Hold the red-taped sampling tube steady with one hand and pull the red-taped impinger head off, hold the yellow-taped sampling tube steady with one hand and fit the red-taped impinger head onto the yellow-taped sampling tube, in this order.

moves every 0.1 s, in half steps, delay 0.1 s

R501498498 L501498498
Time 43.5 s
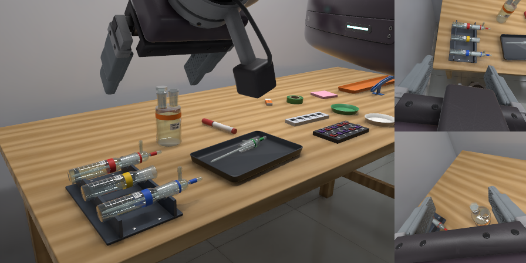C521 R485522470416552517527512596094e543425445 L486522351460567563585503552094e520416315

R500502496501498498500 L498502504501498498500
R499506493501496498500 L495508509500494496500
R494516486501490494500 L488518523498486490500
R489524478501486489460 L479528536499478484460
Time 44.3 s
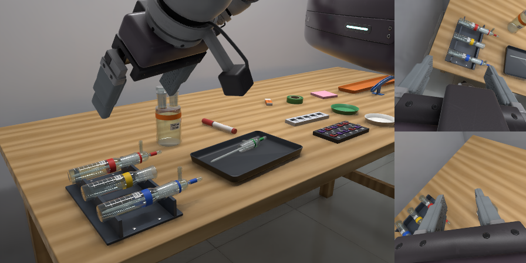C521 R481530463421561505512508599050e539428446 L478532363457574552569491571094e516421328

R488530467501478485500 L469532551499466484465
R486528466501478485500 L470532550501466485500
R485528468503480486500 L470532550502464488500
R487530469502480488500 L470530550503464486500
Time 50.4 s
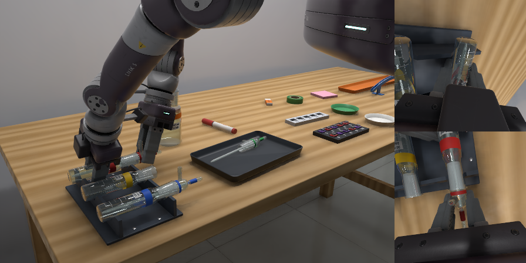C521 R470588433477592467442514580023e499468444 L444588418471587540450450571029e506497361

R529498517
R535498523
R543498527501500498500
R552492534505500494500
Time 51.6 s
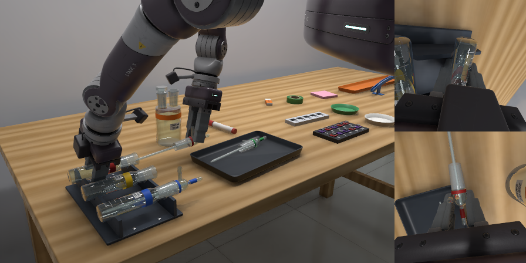C521 R499584455483594472443514581023e517461463 L444588418471587540450450571029e506497361

R523496487 L508478488
R524498472 L515450476
R530498459 L526428462
R533498454 L537434447
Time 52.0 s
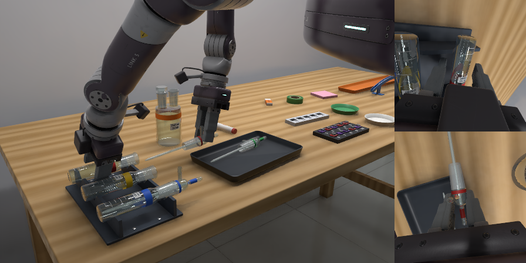C521 R505584453484595473444514581023e520460463 L446583415471587541450450571048e506489360

R533498454e526502464 L545452435e512460481
R530498459 L552476426
R526498464e524500467 L552490426
R520498474 L544500442
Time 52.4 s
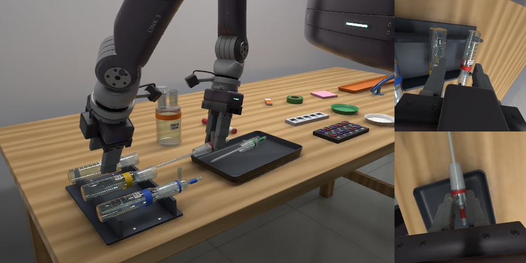C521 R511584444483595473444514581023e525460456 L454573403471586541450450570048e513475352

R513498484 L526500464
L514500482
hold
hold
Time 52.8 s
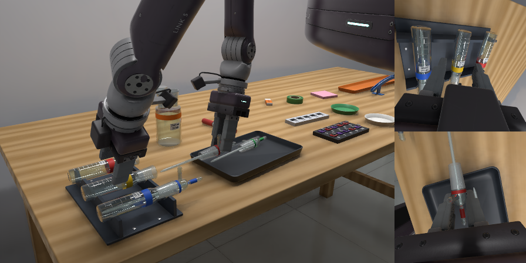C521 R514584440484595473444514581023e527460452 L461573394471586541450450570048e519473346

hold
hold
hold
R504496497
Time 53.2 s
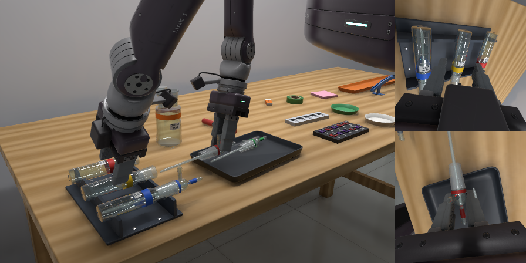C521 R514584440484595472444514581023e527460452 L461573394471587541450450571048e519473346

R505496496
hold
hold
hold
